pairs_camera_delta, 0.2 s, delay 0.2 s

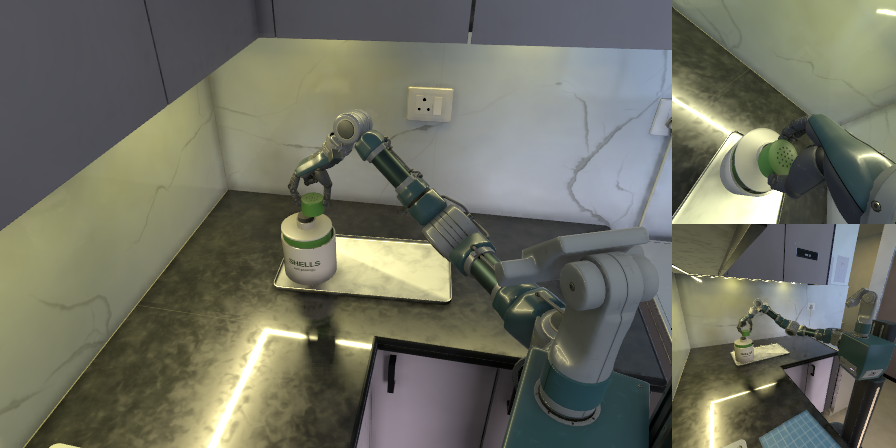R -58 -59 1248, 4 83 56, -97 -10 22, 49, tips 15 15 124, 25 78 125, 7 79 125, -10 43 56, -22 41 51. Base. Camera 884, -3 -82 -56

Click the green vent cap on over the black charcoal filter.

position x=-21 y=+3 z=+12 rotation rx=+0.4 ry=+1.2 rz=+1.4 grip=-15 thumb thumb_x=+3 thumb_y=+38 thumb_z=-12 index index_x=-3 index_y=-19 index_z=-4 middle middle_x=+0 middle_y=-20 middle_z=-6 ring ring_x=+0 ring_y=+0 ring_z=+0 little little_x=+1 little_y=-1 little_z=+1 | base forward=+0 left=+0 turn_left=+0.0
